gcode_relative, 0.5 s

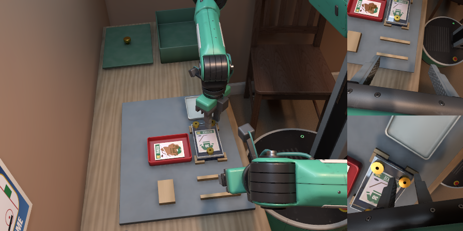R 491 126 851, 0 0 -100, -78 -62 0, 32. L 494 425 976, -3 -61 -79, -100 6 -1, 90. Camera 680 830 1603, -7 -71 -70, -99 15 -6

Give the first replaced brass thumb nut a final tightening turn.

T1 G91 G1 X9.0 Y-0.6 Z18.1 A-0.1 B0.1 C42.1 S36.4
